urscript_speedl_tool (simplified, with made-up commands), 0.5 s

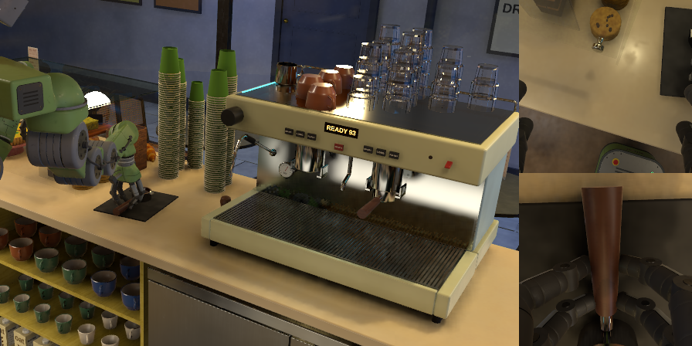R -397 877 2004, 3 100 9, -94 0 35, 17, tips 18 -17 145, 18 16 146, -18 15 146, -18 -15 146. L -653 647 1984, 13 88 45, 96 0 -27, 126, tips 18 74 147, 18 -74 147, -18 -74 147, -18 74 147. Camera 901, 2 35 94, 100 -6 0

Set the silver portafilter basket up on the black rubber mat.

right: speedl(in_tool([0.001, -0.001, 0.001, 0.00, 0.00, 0.00]), a=5)
right: rq_move(207)
right: set_thumb([0.000, -0.048, 0.017])
right: set_index([0.000, 0.068, 0.030])
right: set_middle([0.000, 0.066, 0.031])
right: set_ring([0.000, -0.065, 0.029])
left: speedl(in_tool([0.000, 0.000, 0.000, 0.00, 0.00, 0.00]), a=5)
left: rq_move(0)
left: set_thumb([0.000, 0.000, 0.000])
left: set_index([0.000, 0.000, 0.000])
left: set_middle([0.000, 0.000, 0.000])
left: set_ring([0.000, 0.000, 0.000])
